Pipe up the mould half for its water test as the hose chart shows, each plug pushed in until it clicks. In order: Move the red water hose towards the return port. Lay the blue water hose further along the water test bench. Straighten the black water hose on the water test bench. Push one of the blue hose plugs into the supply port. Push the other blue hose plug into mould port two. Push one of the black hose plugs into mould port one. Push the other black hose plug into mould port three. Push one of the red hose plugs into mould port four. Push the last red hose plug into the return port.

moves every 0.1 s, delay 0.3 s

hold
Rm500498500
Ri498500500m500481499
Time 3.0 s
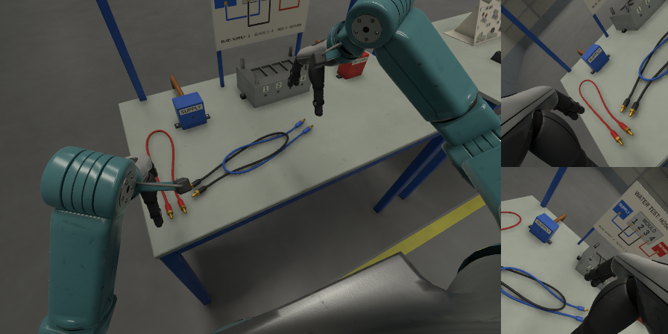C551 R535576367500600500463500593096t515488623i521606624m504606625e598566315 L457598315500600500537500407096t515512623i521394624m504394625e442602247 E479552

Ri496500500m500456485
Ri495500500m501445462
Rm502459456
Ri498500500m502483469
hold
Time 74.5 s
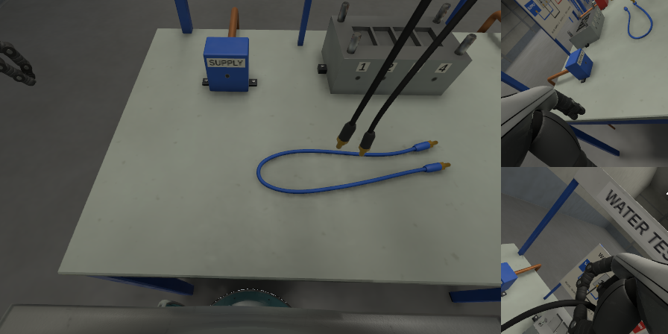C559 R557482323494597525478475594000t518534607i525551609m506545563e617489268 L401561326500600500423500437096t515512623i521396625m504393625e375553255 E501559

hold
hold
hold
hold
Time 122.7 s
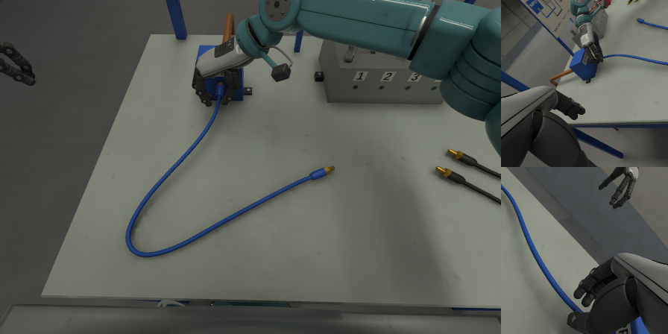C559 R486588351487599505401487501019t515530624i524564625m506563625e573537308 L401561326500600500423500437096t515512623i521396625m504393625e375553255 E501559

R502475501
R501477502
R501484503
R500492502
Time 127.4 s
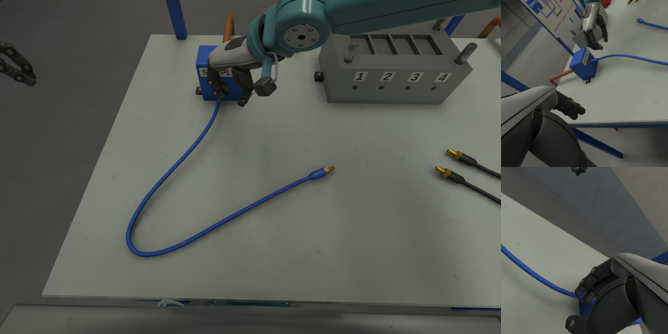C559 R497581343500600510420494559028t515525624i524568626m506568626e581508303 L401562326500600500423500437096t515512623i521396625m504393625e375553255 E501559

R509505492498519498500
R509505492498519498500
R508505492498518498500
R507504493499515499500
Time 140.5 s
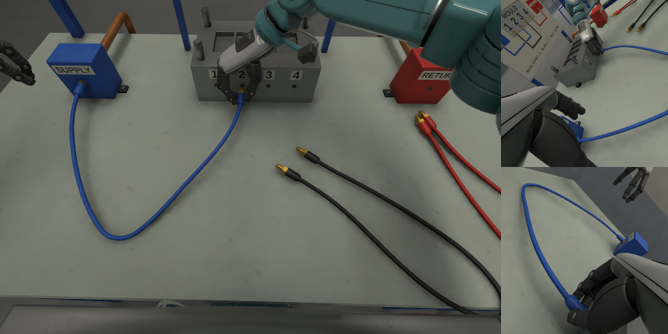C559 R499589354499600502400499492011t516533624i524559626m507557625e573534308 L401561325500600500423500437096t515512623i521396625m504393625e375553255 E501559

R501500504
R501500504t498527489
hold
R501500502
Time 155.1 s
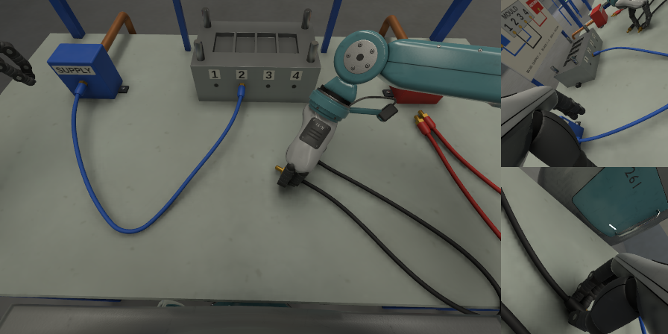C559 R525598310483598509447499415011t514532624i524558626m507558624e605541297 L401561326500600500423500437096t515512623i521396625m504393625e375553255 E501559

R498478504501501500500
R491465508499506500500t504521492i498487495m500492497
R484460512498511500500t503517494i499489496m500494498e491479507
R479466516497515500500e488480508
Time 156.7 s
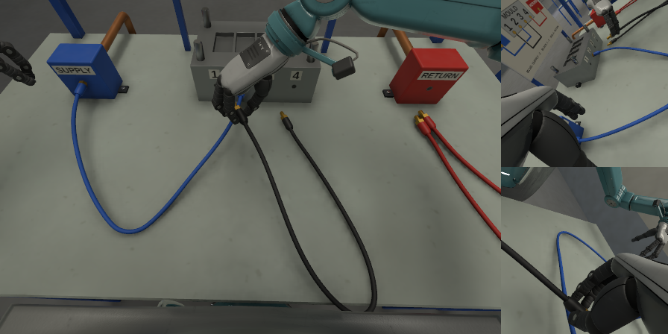C559 R497578333486598510406490469011t514532624i524557626m506559625e588530305 L401561326500600500423500437096t515512623i521396625m504393625e375553255 E501559

R479517519494515502500e478505505
R485518519496511502500
R491515517498506501500
R497509510
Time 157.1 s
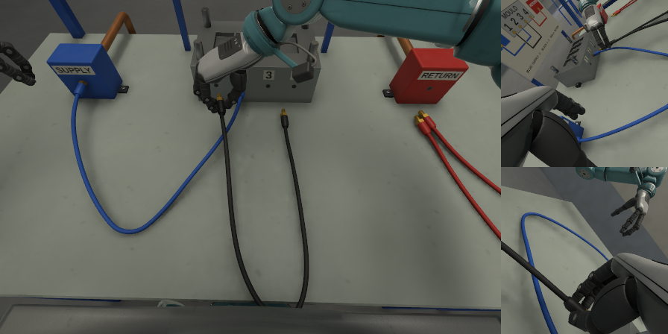C559 R488582341486599507401486493011t514532624i523558626m505559625e579531307 L401561325500600500423500437096t515512623i521396625m504393625e375553255 E501559

hold
Rt504522492i498487495m500491496
Rt504523491i498486494
Rt504518494i499489496m500493497
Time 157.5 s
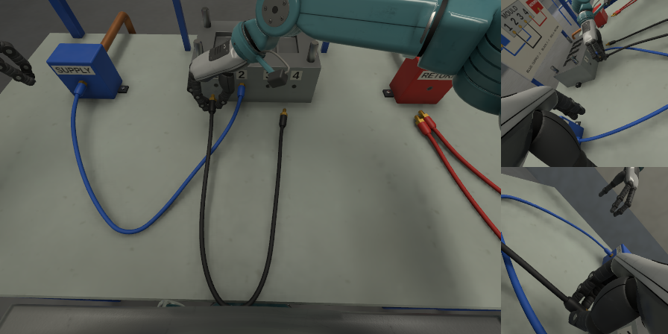C559 R484587346485599505401485501011t514532624i523558626m505559625e574534308 L401561325500600500423500437096t515512623i521396625m504393625e375553254 E501559

hold
R500500501500501500500
R500501504500502500500
R501501509500503500500
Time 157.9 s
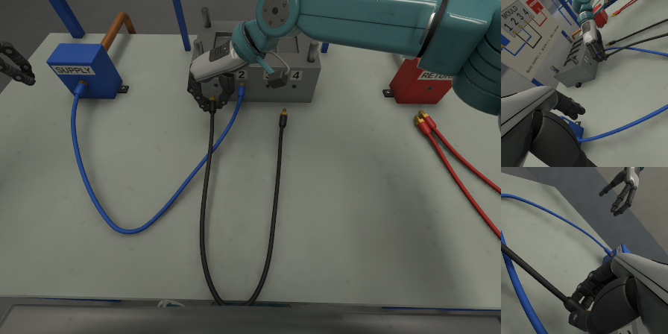C559 R484587346485599506401485501011t514532624i525557626m506559625e575534308 L401561325500600500423500437096t515512623i521396625m504393625e375553255 E501559

R501502513501504500500
R501502516502505500500
R500502514t504521493i497489496m500492496
R500501511t504519494m500493497
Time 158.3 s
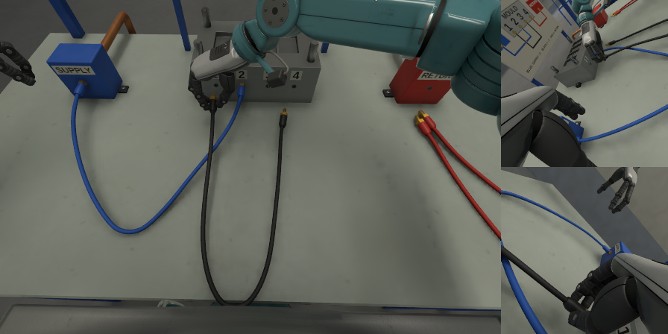C559 R484588349485599506401485504011t514532624i525557626m506559625e574535308 L401561325500600500423500437096t515512623i521396625m504393625e375553255 E501559

R500500508500501500500t504521493m500492497
R500499507t504523491i497487495m499491496
R500500506t504521492i497488495
R500500504t504519493i497490496m499492496
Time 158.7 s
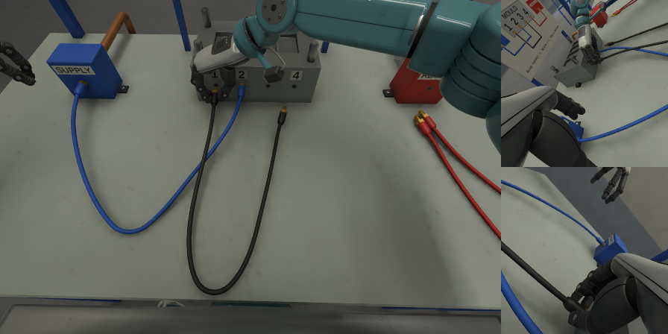C559 R485588355486599508401485508011t514532624i525557626m506559625e571536308 L401561325500600500423500437096t515512623i521396625m504393625e375553255 E501559

R500500503t504518494m500493497
Rt504519494i497489496
Rt504522492i497487495m499491496
Rt503524491i497486495m499490496
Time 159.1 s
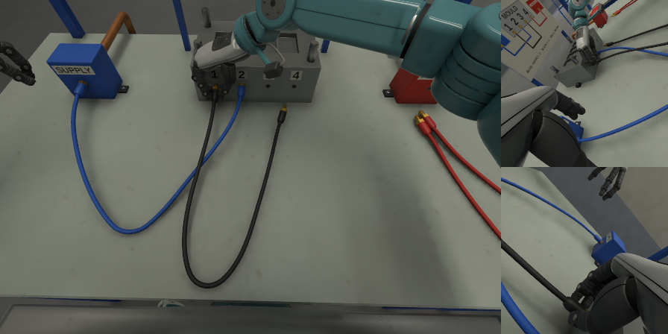C559 R484588357486599508401485508011t515532624i524557626m506559625e570537308 L401561326500600500423500437096t515512623i521396625m504393625e375553255 E501559

Rt504525490m499490495
Rt504526490i497485494m500489495
R501500503t506537481i496479490m499483491
R501500506t506540478i495477489m499482490
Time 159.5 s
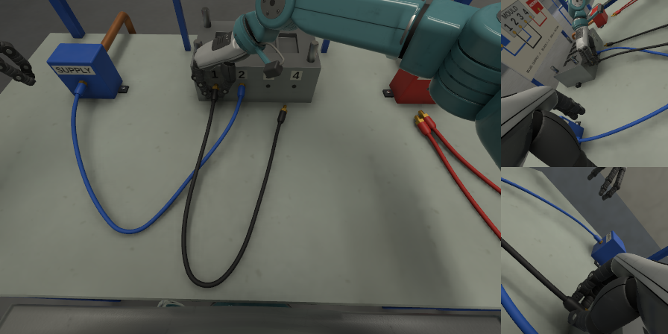C559 R484588357486599508401485508011t515532624i524558626m506559625e570537308 L401561326500600500423500437096t515512623i521396625m504393625e375553255 E501559

R501499508t506541478i496476489m498481490
R501499508t505537481i496478490m497483491
Rt501518494i497490497m499492497
R501500503t499500500i499500500m503500500
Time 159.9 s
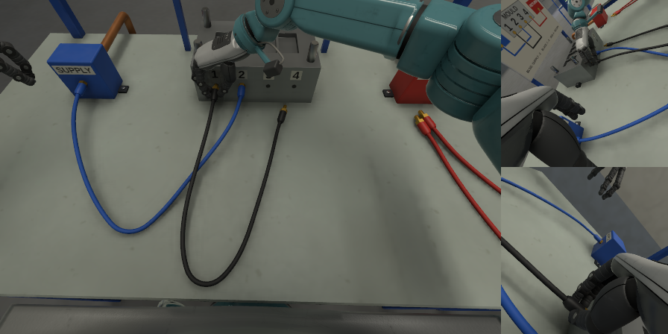C559 R484588358486599508401485508010t516533624i525557626m507559624e569537309 L401561326500600500423500437096t515512623i521396625m504393625e375553255 E501559

R502501501t500499500i500501500m504501500
R501502497t499499500i499502500m501502500
R500502493500499500500t500499499i499502499m501502499e505496500
R499502489499498500500t500497499i499504499m501503499
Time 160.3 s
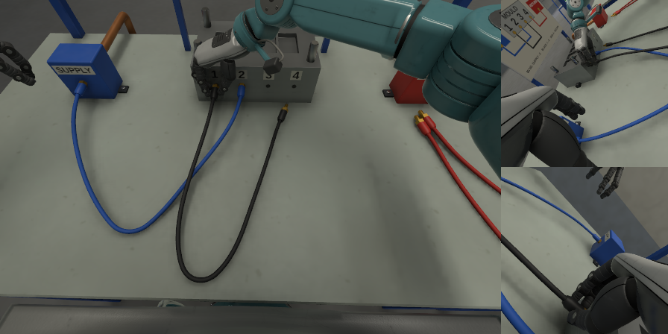C559 R484588358486599508402485508014t516531624i524559627m507560625e568537308 L401561326500600500423500437096t515512623i521396625m504393625e375553255 E501559

R499502485499497500500t500497500m501503500
R499503481499496500500t500500501i501499500m499501501
R499503482499497500500t500504501i501494500m498497501
R499503487499498500500m498496501
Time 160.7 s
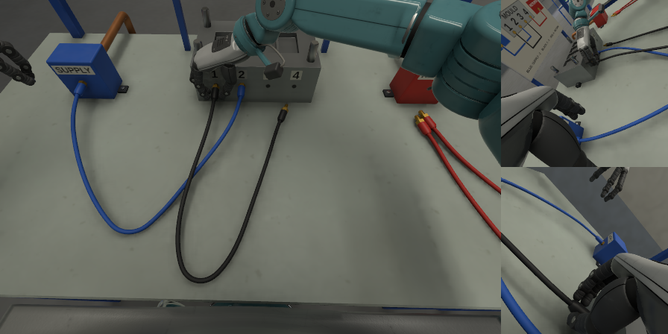C559 R484589354485599507401485506019t515528624i523563626m508563624e571536308 L401561325500600500423500437096t515512623i521396625m504393625e375553255 E501559

R499501493499498500500t500506500i500493499m499495500
R499501498t500505500i500494500m500495500
R500500501t500505500i500494500m500495500
R500500502t500506500i500494500m500495500
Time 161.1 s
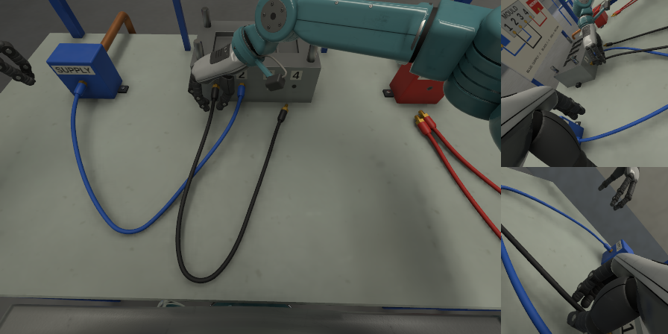C559 R484590348485599506401485502011t515532625i524556626m506560626e573536308 L401561325500600500423500437096t515512623i521396625m504393625e375553255 E501559

R500500503t500508499i500492498m500495500
R500500504t500504499i499497499m500494500
R501499504m500494499
R501498505m500493499
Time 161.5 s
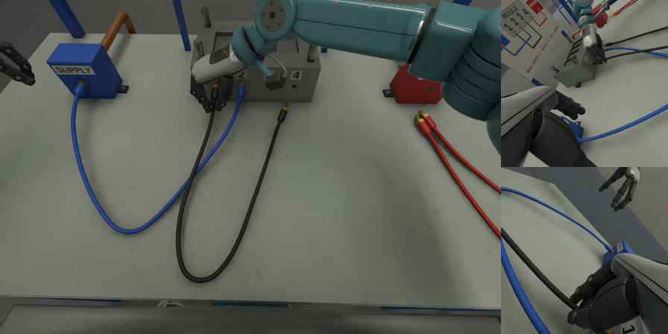C559 R484590348485599505401485502005t516533626i525552626m506554626e573537308 L401561325500600500423500437096t515512623i521396625m504393625e375553255 E501559

R501498506t500520494i498491497m499494496
R502498507t502536485i495484493m498487491
R502498508t505549474i492477488m497481486
R501498510t505549473m497479486
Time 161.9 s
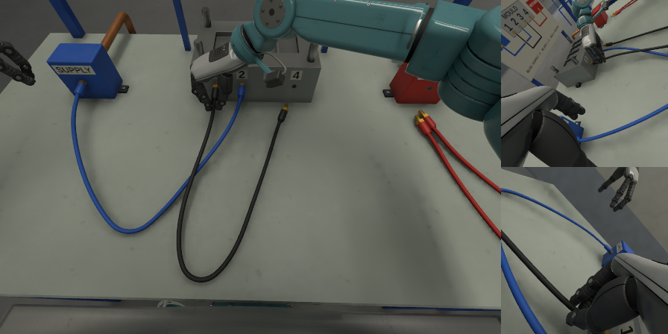C559 R483589349485599505401485502005t516531626i524551626m507551627e572537308 L401561325500600500423500437096t515512623i521396625m504393625e375553255 E501559

R501499511i489479489
R502499512i490476488
R503499513
R503499514
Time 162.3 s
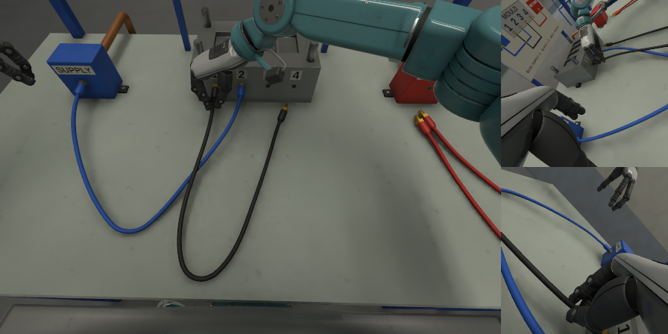C559 R483589350485599504401485501004t518534626i526552626m507553626e571537309 L401561326500600500423500437096t515512623i521396625m504393625e375553255 E501559

R503499516
R503499515
R503499514
hold
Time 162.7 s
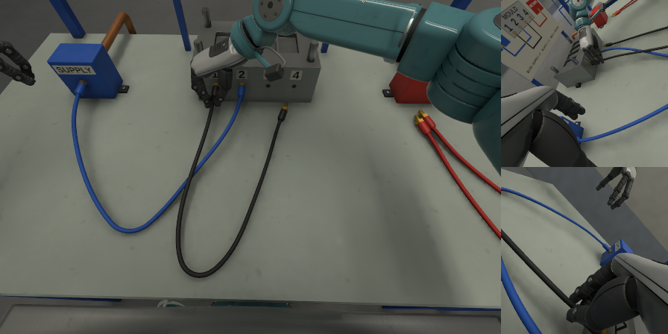C558 R483589352485599503401485501004t518534626i526553627m507553626e569538309 L401561326500600500423500437096t515512623i521396625m504393625e375553255 E501559

Ri490474487
hold
hold
R503499507
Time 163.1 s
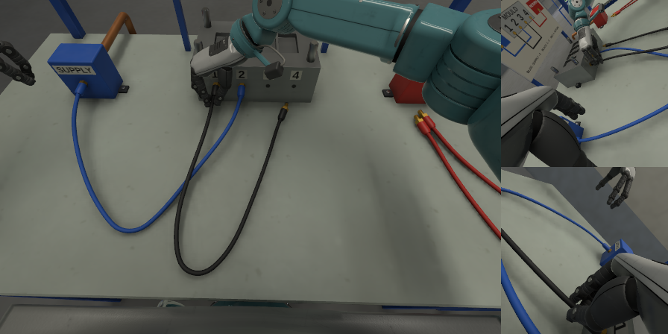C558 R483589352485599503401485501003t518534626i526553627m507553626e568538309 L401561326500600501423500437096t515512623i521396625m504393625e375553255 E501559

R503499500e509493500
R502499499
R501499499t504546474i490475488
R501499499t502536482i493483492m498485490
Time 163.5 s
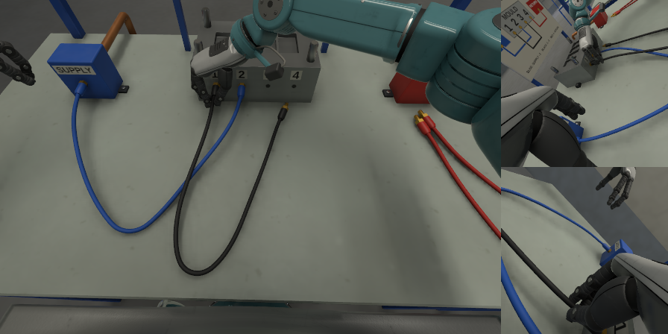C559 R483589351485599504401485502003t518534626i526553626m507553626e571537309 L401561326500600500423500437096t515512623i521396625m504393625e375553255 E501559

Rt499515494i497498498m499499496
Rt497499499i498509500m500508499
Rt497496499i498512500m500509499
Ri498510498m500509500
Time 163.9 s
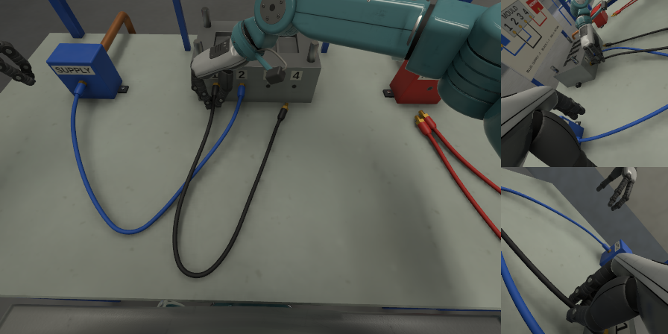C559 R484589350485599505401485502004t518534625i527553626m506554626e572536308 L401561325500600500423500437096t515512623i521396625m504393625e375553255 E501559

Rt497496499i499504499m500504500
Rt499499500m500500501
R500499500t500496500i500502500m500502500
R501493500t501495500i500504500m500504500
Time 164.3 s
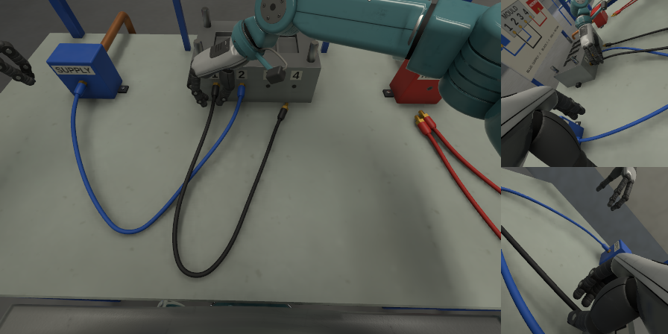C559 R484588350485599505401485502018t515531624i524564625m506564625e572536308 L401561325500600500423500437096t515512623i521396625m504393625e375553255 E501559

R502486499
R503479500t500498500
R502475501m500501500
R501478502
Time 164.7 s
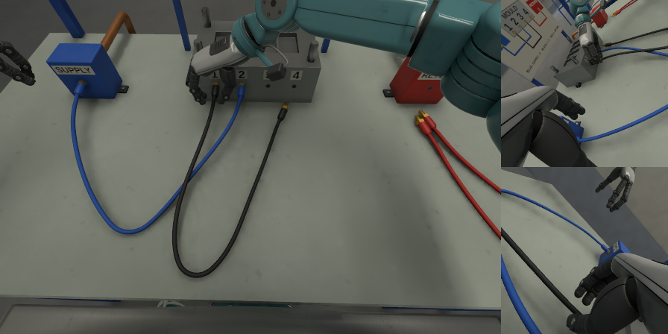C559 R484585350485599505401485502026t515526624i524567625m506567625e573534308 L401561325500600500423500437096t515512623i521396625m504393625e375553255 E501559

R500484503
R500492502
hold
hold
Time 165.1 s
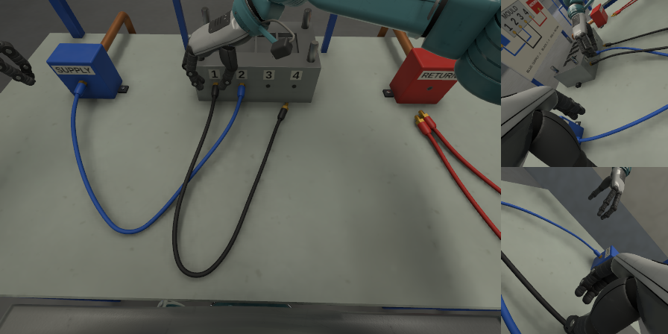C559 R485576351485599505401485502027t515526624i524568625m506568625e573530308 L401561325500600500423500437096t515512623i521396625m504393625e375553255 E501559

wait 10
R511502500503503499500e513492498
R524505499505506497500e527487495
R535508498507509496500e535483492
R541510498508512495500
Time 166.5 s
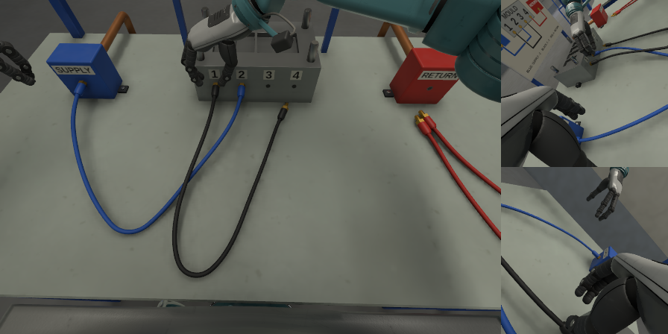C559 R485576351485599506401485502027t515526624i524568625m506568625e575529308 L401561325500600500423500437096t515512623i521396625m504393625e375553254 E501559

R544511498508513494500
R545511497507512494500
R545511498507512493500e524477485
R543511499507512493500
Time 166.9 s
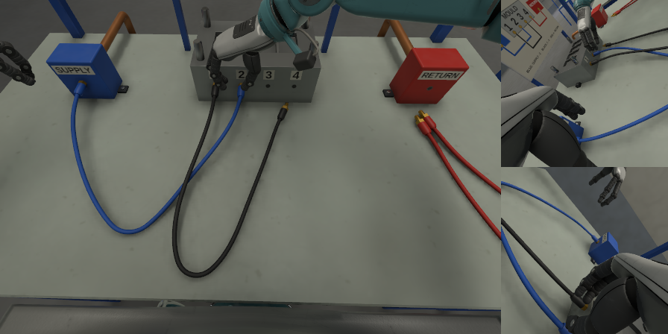C559 R501579351494598519402491516027t515526624i524568625m506568625e590520303 L401561325500600500423500437096t515512623i521396625m504393625e375553254 E501559

R534508499505510494500
R524506499503507495500
R513504499
R504501500501501499500
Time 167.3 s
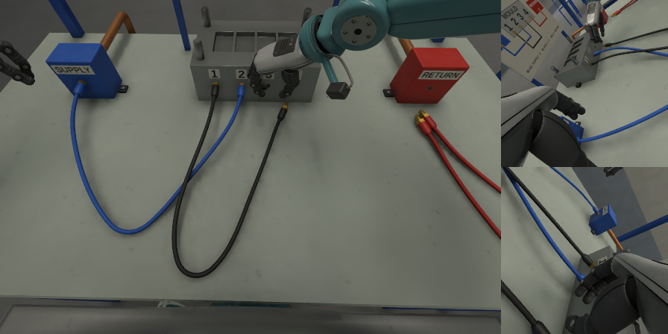C559 R521584351507595529406497533027t515526624i524568625m506568625e600513297 L401561325500600500423500437096t515512623i521396625m504393625e375553255 E501559

hold
hold
R500500500
hold
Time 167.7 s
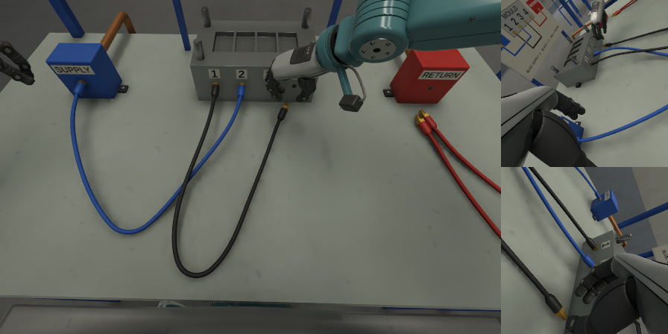C559 R526585351512594531407499537027t515526624i524568625m506568625e602513296 L401561325500600500423500437096t515512623i521396625m504393625e375553255 E501559

R500501500499500500500
R499505501495500501500
R497510502492500502500
R496514504489500504500e493508506
R496517504488500505500e494515507
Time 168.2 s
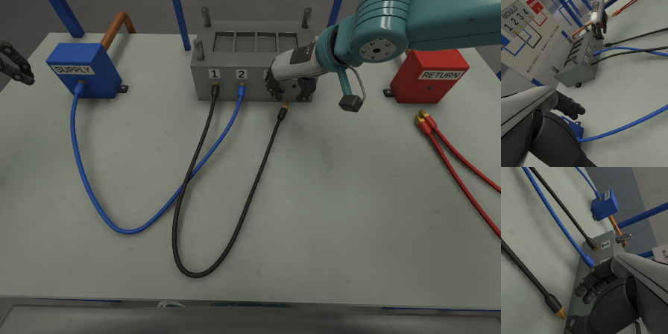C559 R525585351512595530407500537027t515526624i524568625m506568625e601513297 L401561325500600500423500437096t515512623i521396625m504393625e375553255 E501559

R497520503490500504500
R498522502492500503500
R499518501
R500513500
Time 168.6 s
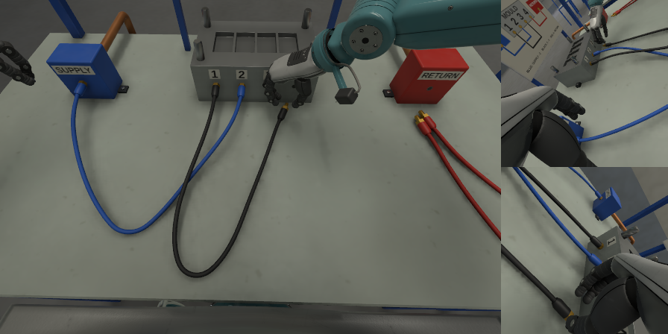C559 R524592351506599514407500537027t515526624i524568625m506568625e599520300 L401561325500600500423500437096t515512623i521396625m504393625e375553255 E501559

R500506500
hold
Rm500499500
Rt500504500i500497500m500495500
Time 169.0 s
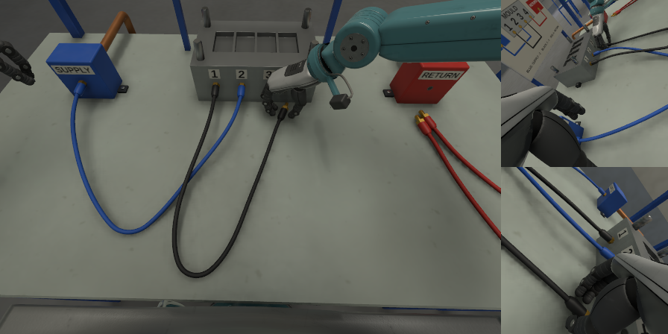C559 R523599352504600509407500537027t515526624i523567625m506568625e598524301 L401561325500600500423500437096t515512623i521396625m504393625e375553255 E501559

hold
Rt500504500m500495500
Rt500504500i500497500m500495500
Ri500497500m500495500
Rt500503500i500496500m500495500
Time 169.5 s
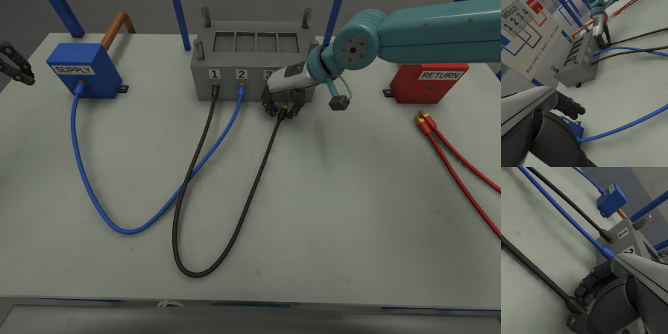C559 R523599352504600509407500537020t515529624i524566625m506563625e598524301 L401561325500600500423500437096t515512623i521396625m504393625e375553255 E501559

Rt500498500i500496500m500500499
Ri500496500m500501499
Rt500499500i500496500
Ri500495500
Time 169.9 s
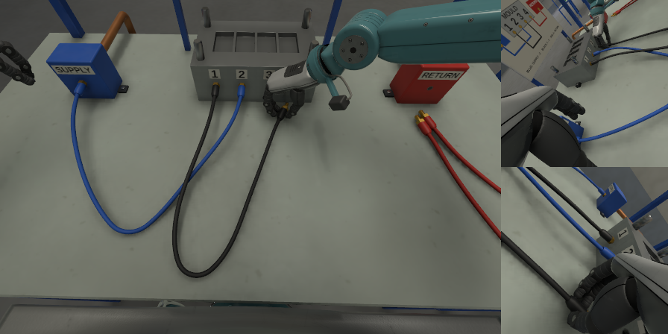C559 R523599352504600509407500537016t515530624i524563625m506559626e598524301 L401561325500600500423500437096t515512623i521396625m504393625e375553255 E501559

Ri500495500
Ri500494500
Rt501508498i499497498m500498499
Rt502519494i498493496m500493497
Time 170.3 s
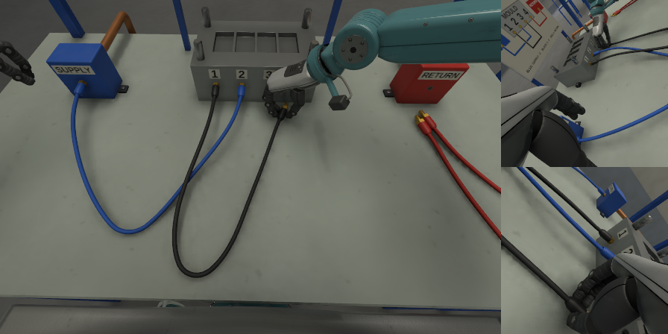C559 R523598352504600509407500537016t515529624i524559626m506561625e598524301 L401561325500600500423500437096t515512623i521396625m504393625e375553255 E501559

Rt503528490i497488495m499489495
R501502500t503526490i497486495m499489495
Ri497485494m499489495
Rt503525490
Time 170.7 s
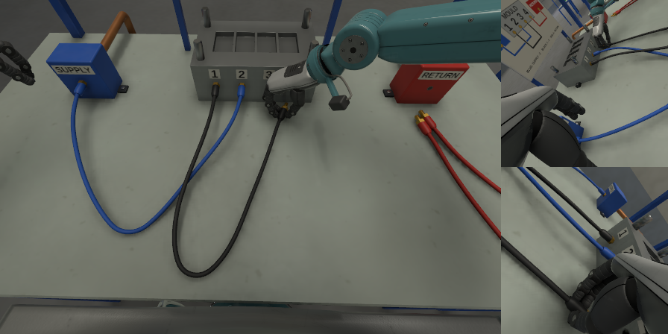C559 R523599352504600509407500537011t515533624i524559625m506559624e598524301 L401561325500600500423500437096t515512623i521396625m504393625e375553255 E501559

Ri498485494
hold
hold
hold
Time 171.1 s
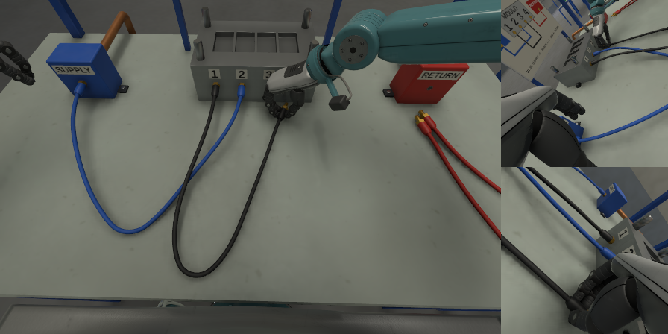C559 R523599352504600509407500537011t515533624i523558625m506559624e598524301 L401561325500600500423500437096t515512623i521396625m504393625e375553255 E501559

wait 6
R500491499
R499481498499498500500
R494477494499493501500t502523491i498487495m499490496
R490480490499488500500t502517494i498490496m500493497
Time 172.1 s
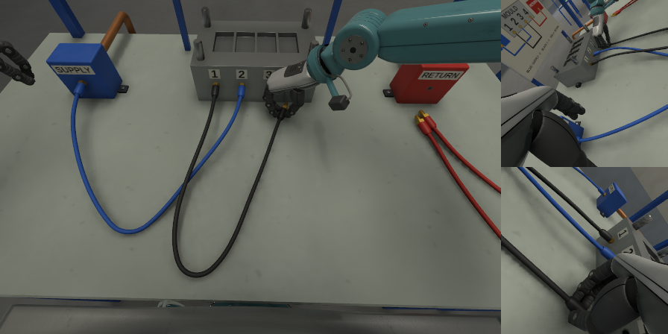C559 R523598352504600509407500537011t515533624i524558625m506559624e598524301 L401561325500600500423500437096t515512623i521396625m504393625e375553255 E501559

R488485488499486500500
R487489488498486500500
R487491489498486500500e492503504
R488493492498486501500e490503505
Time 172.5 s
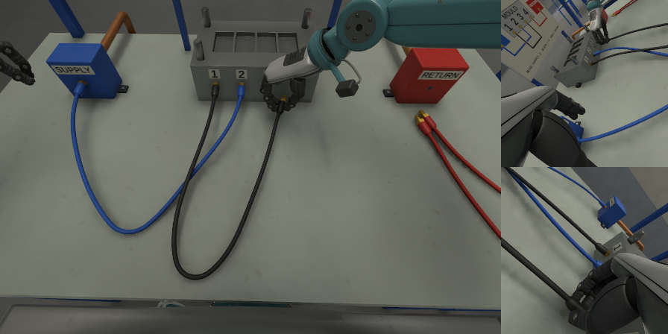C559 R520589349503600508403500525011t515532624i524558625m506559624e598523300 L401561325500600500423500437096t515512623i521396625m504393625e375553255 E501559

R491498498498490501500e490506505
R495503503499494500500
R498502504
hold
